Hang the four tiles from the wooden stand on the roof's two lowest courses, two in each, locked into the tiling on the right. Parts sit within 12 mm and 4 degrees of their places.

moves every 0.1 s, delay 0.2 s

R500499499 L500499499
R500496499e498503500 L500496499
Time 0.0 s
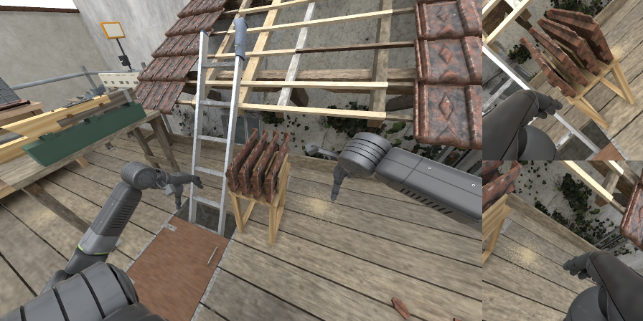C538 R569604344501600500556500583096t515488623i521606624m504606625r487607622l472604602e599559257 L438623357500600500444500417096t515512623i521394624m504394625r487393622l472396602e390609278 E534531

R500488498e496507499 L500489499e499491500
R500480498501500500500e492505497 L500481499501500500500e497482499
R500474498e489499496 L500475498e497476499
R500470498e487494497 L500470498e496472501
R500473498e487492498 L500472499e497474502
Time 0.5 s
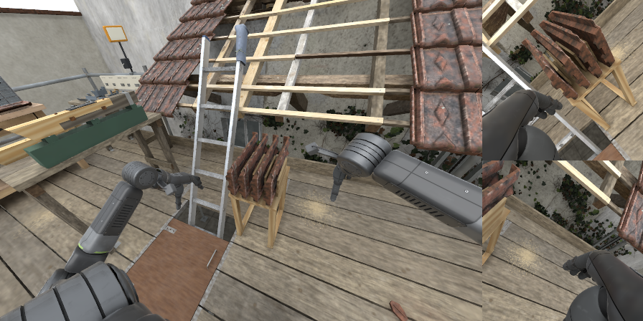C537 R571604346501600500556499583096t515488623i521606624m504606625r487607622l472604602e599566258 L440622360500600500444501417096t515512623i521394624m504394625r487393622l472396602e391610280 E534531

R501476499e488491498 L501475499e497475501
R501478500e489489498 L501477499e498477499
R501479499e489488498 L501477499e498477499
R500479499e489488498 L500478499e498477499
R501480499e489489498 L500479499e498477499
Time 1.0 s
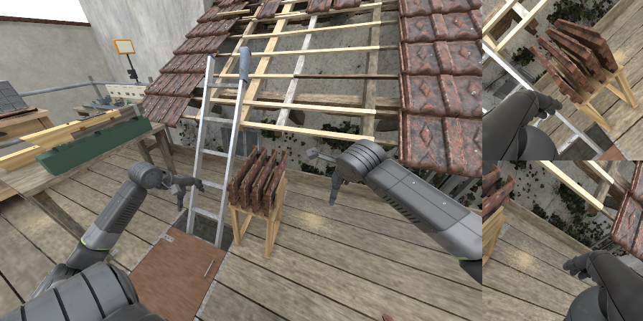C535 R575604352501600500556499583096t515488623i521606624m504606625r487607622l472604602e597575263 L444623366500600500444500417096t515512623i521394624m504394625r487393622l472396602e394610288 E534531

R500480499e488489499 L500479499e498477499
R500481499e487491499 L501480499e499477499
R501485499500500500500e486493499 L501483499e499479498
R501491499e486499499 L501489499e499483497
Re490504500
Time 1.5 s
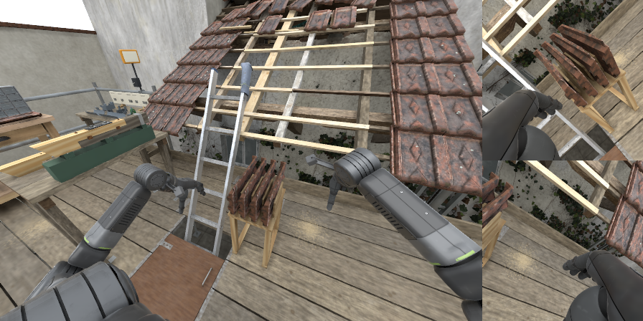C533 R578606357501600500556499583096t515488623i521606624m504606625r487607622l472604602e595581266 L448625371500600500444500417096t515512623i521394624m504394625r487393622l472396602e396610292 E534531

R501500499
hold
R501498499500500500500 L500498499500500500500
L500498499
L501498499499500500500
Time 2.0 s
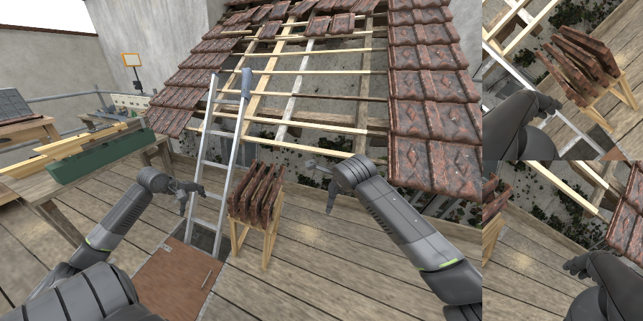C532 R579609358501600500556499583096t515488623i521606624m504606625r487607622l472604602e592586266 L448627372500600500444500417096t515512623i521394624m504394625r487393622l472396602e397610292 E534531

R500495496501501500500 L502495502495496496500
R500491493502501500500 L503492505491492492500
R500490491502501501500 L504491507488490489500
R500490490502501501500 L504491507487490488500
R500490490502501501500 L504491506487490488500
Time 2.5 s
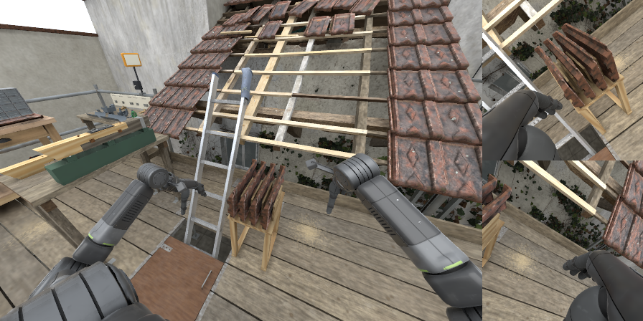C532 R579607356501600501557498582096t515488623i521606624m504606625r487607622l472604602e593586266 L449625373508599492449497414096t515512623i521394624m504394625r487393622l472396602e398609295 E534531

R499490490502501501500 L504492506487490489500
R499490490502501501500 L504492506487490489500
R500490490502501500500 L504492506488490489500
R500490491502501500500 L504492506488489489500
R499490490502501501500 L504492506487489489500
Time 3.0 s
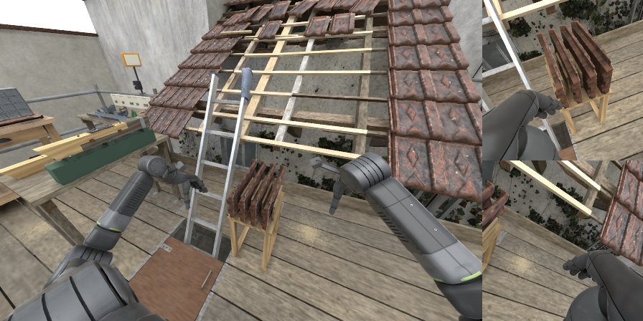C532 R579602352499600505559496581096t515488623i521606624m504606625r487607622l472604602e596587263 L452622376531591472464484408096t515512623i521394624m504394625r487393622l472396602e401608302 E534531

R499490490502501501500 L504492505487490489500
R500490490502501501500e508495496 L504492505488490489500
R500490490502501501500e510492495 L504493505488490489500
R499490490503501500500e509492495 L504493505487490488500
R499490491502501500500e506495496 L504493505487490488500
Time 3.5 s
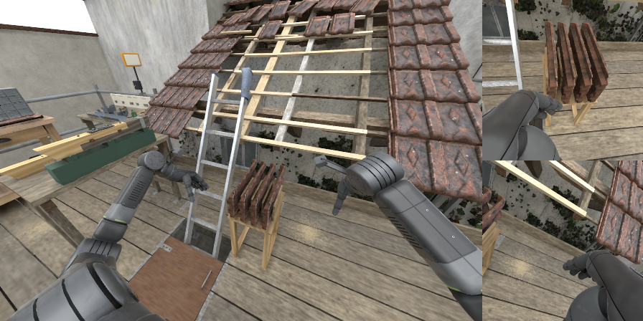C532 R578598347499600509560494580096t515488623i521606624m504606625r487607622l472604602e599586261 L455618379554574461476469408096t515512623i521394624m504394625r487393622l472396602e404608307 E534531

R499490491502501501500 L504493504487490489500
R500490490502501501500 L504493504487489489500
R500490490502501501500 L504493504488489489500
R500490490502501501500 L505493504488490489500
R499490490502501501500 L505493504487490489500
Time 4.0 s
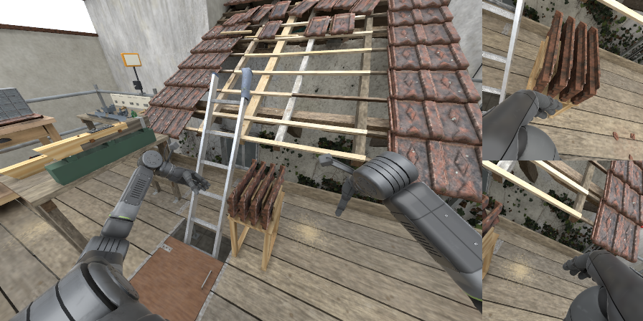C532 R578594343498599513562491578096t515488623i521606624m504606625r487607622l472604602e602585258 L458614382575551458485452414096t515512623i521394624m504394625r487393622l472396602e408609309 E534531

R499491490502501500500 L505493504487490489500
R500490490502501500500 L504494503487490489500
R500490490502501501500 L505493503488490488500
R500490490502501501500 L505493503488490488500
R499491490503501501500 L505494503487490489500
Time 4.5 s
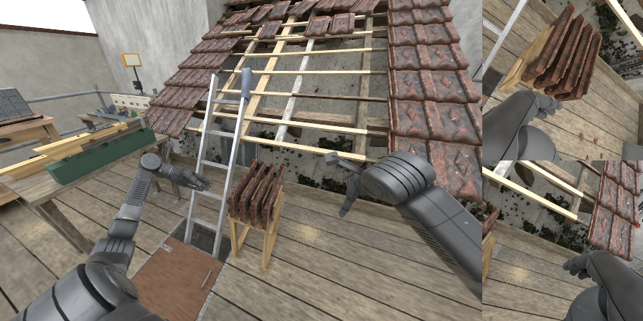C532 R577589339497599517563489577096t515488623i521606624m504606625r487607622l472604602e604584257 L461610385590525464488435425096t515512623i521394624m504394625r487393622l472396602e411612310 E534531

R499490491 L505494503487489489500
R499490490502501501500 L506493503487489489500
R500490490502501501500 L506493503487490489500
R500491490502501500500 L506493503487490488500
R500491490502501500500 L506493503488490488500
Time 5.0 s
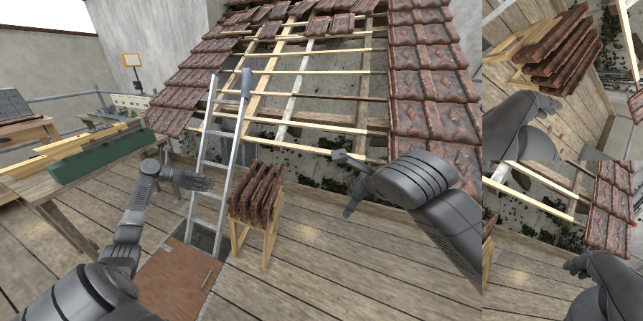C532 R576584335496598521565487575096t515488623i521606624m504606625r487607622l472604602e605584255 L464607388598500479486422439096t515512623i521394624m504394625r487393622l472396602e415616309 E534531

R499490490502501501500 L506494502487490489500
R499490490502501501500 L506493502487490489500
R499490491502501501500e505494498 L506493502487490489500
R500490491503501500500e506491497 L507492502487490489500
R500491490502501500500e507490496 L507492502488490489500
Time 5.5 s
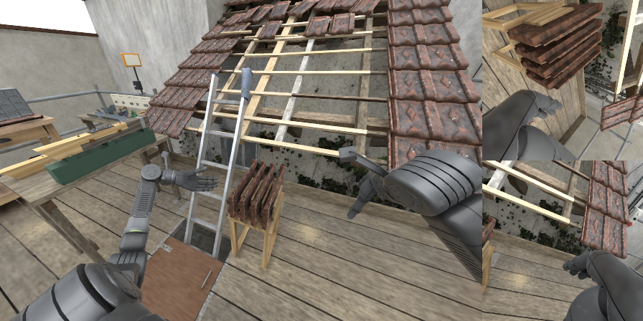C532 R576580330496597525566485573096t515488623i521606624m504606625r487607622l472604602e606584254 L467603390597477499479413455096t515512623i521394624m504394625r487393622l472396602e420621306 E534531

R500491490502501501500e507490496 L507492502488489489500
R499490490502501501500e507490496 L507493502487490488500
R499491491502501501500e506491496 L507493502488490489500
R499493494e504493498 L505494501492494493500
L502497500497497497500
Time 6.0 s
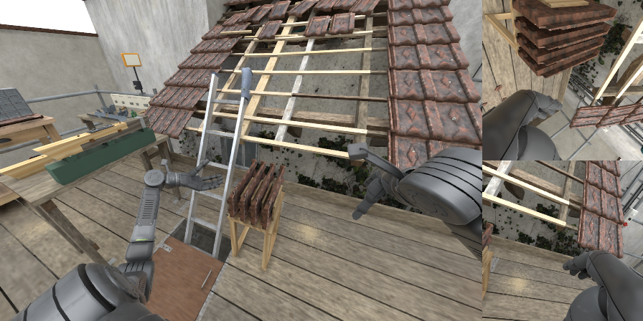C532 R575575326495596529568482571096t515488623i521606624m504606625r487607622l472604602e610579252 L469599393589460524467410471096t515512623i521394624m504394625r487393622l472396602e425626302 E534531

R501499498
L500499499
hold
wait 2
R501498498 L501498498
hold
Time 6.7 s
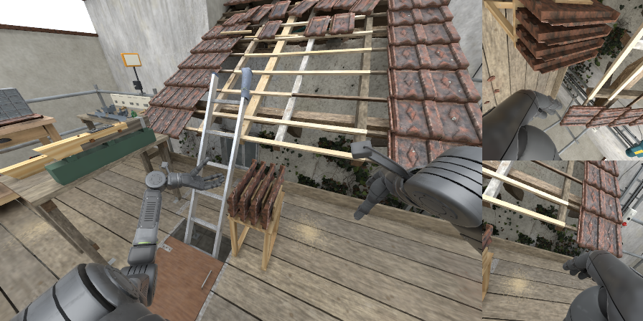C532 R575574325495596529568482571096t515488623i521606624m504606625r487607622l472604602e611577251 L470598394586458530465410474096t515512623i521394624m504394625r487393622l472396602e428628301 E534531

L501498498
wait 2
E499500
E486504
E459512
E425521
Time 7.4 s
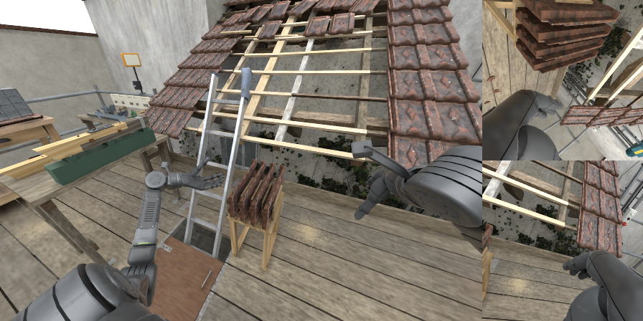C532 R575574325495596529568482571096t515488623i521606624m504606625r487607622l472604602e611577251 L470598393586458530465410474096t515512623i521394624m504394625r487393622l472396602e427628300 E534531

E399528
E391530
E404527
E435518
hold
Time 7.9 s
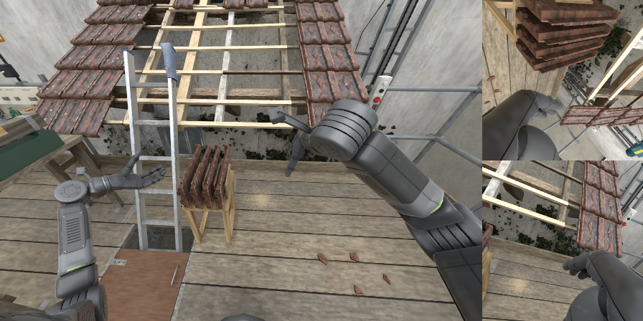C539 R530572349483596524533482593096t515488623i521606624m504606625r487607622l472604602e593575297 L406595368566458562479410462096t515512623i521394624m504394625r487393622l472396602e406626265 E510537

hold
hold
hold
hold
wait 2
B505498505
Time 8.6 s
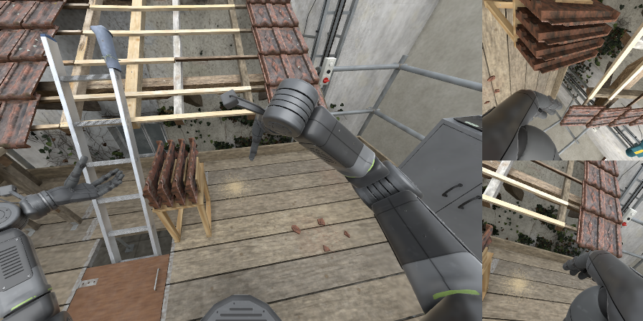C542 R510571353479596521517482597096t515488623i521606624m504606625r487607622l472604602e581574312 L385595350554458573486410459096t515512623i521394624m504394625r487393622l472396602e402625249 E500540

B516493515
B530486529
B542481540
B550478548
B556476553
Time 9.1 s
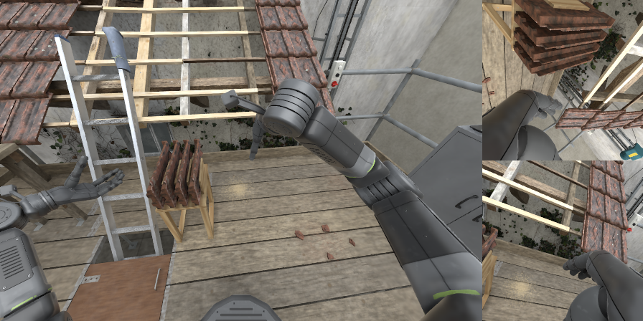C542 R510570354480595522516481597096t515488623i521606624m504606625r487607622l472604602e583574311 L385594351554458573486410458096t515512623i521394624m504394625r487393622l472396602e402625251 E500540

B558475555
B554476552
B548479547
B540483539
B529488527
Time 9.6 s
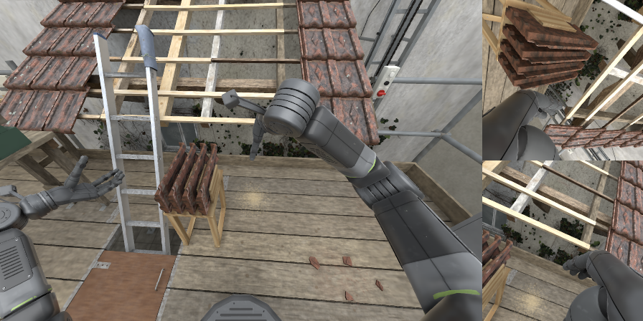C542 R510571352479596521517482597096t515488623i521606624m504606625r487607622l472604602e581574307 L385595350554458573486410459096t515512623i521394624m504394625r487393622l472396602e400625247 E500540

B514494513
B506496507
B509492511
B520483523
B532475535
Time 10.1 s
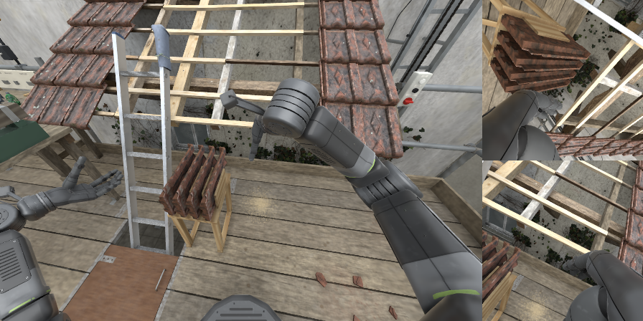C542 R510571352480595522516482597096t515488623i521606624m504606625r487607622l472604602e582574312 L385595349554457573485410458096t515512623i521394624m504394625r487393622l472396602e402625249 E500540

B542468544
B548464551
B551462554
B551462554
R497498497501500500500 B549463552
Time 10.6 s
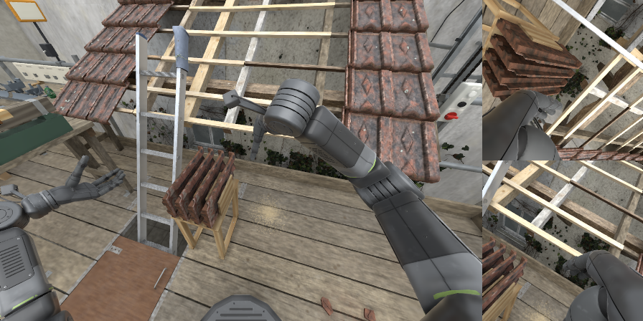C542 R510571353479596521517482597096t515488623i521606624m504606625r487607622l472604602e581574307 L385594350554458573486410459096t515512623i521394624m504394625r487393622l472396602e399625249 E500540

B544467548
B537472540
B528479531
B517487519
B507494509
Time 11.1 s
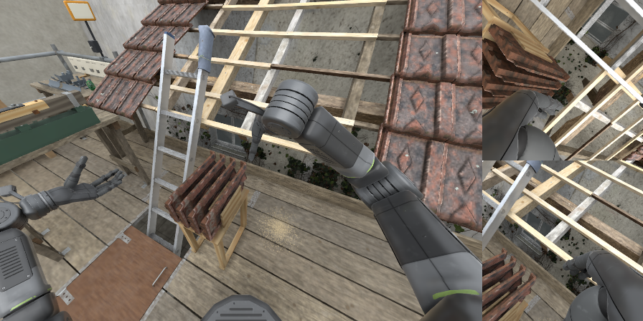C542 R509571353479595521517482597096t515488623i521606624m504606625r487607622l472604602e580574309 L384595350554458573486410459096t515512623i521394624m504394625r487393622l472396602e399625248 E500540

B507493508
B515484518
B527473531
B536465541
B543460547
